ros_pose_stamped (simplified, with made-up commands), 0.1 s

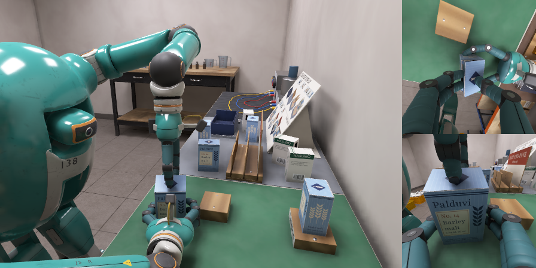R 442 -74 40, -17 97 -18, 98 18 2, 64, tips 0 -55 147, 12 26 150, -12 26 150. L 426 -68 116, 4 -13 -99, 24 -96 14, 18, tips 0 19 146, 12 -16 147, -12 -16 146. Base. Camera 599 -563 411, -19 92 -35, 98 21 1
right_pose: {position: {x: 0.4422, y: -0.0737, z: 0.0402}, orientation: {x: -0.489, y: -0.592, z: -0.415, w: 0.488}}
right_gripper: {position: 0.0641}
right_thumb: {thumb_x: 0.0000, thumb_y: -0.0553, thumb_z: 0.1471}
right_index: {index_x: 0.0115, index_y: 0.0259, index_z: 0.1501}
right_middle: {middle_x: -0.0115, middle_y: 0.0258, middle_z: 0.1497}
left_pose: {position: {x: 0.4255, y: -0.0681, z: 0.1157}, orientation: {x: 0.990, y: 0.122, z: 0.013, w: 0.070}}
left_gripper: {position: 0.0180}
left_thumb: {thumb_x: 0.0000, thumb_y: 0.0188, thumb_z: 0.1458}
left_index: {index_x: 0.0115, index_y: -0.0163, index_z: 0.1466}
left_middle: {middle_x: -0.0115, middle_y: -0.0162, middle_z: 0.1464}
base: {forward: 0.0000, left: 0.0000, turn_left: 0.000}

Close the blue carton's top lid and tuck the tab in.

right_pose: {position: {x: 0.4425, y: -0.0744, z: 0.0411}, orientation: {x: -0.489, y: -0.592, z: -0.416, w: 0.488}}
right_gripper: {position: 0.0491}
right_thumb: {thumb_x: 0.0000, thumb_y: -0.0470, thumb_z: 0.1479}
right_index: {index_x: 0.0115, index_y: 0.0206, index_z: 0.1491}
right_middle: {middle_x: -0.0115, middle_y: 0.0187, middle_z: 0.1480}
left_pose: {position: {x: 0.4222, y: -0.0575, z: 0.1157}, orientation: {x: 0.990, y: 0.121, z: 0.015, w: 0.074}}
left_gripper: {position: 0.0172}
left_thumb: {thumb_x: 0.0000, thumb_y: 0.0178, thumb_z: 0.1453}
left_index: {index_x: 0.0115, index_y: -0.0165, index_z: 0.1464}
left_middle: {middle_x: -0.0115, middle_y: -0.0163, middle_z: 0.1463}
base: {forward: 0.0000, left: 0.0001, turn_left: 0.000}
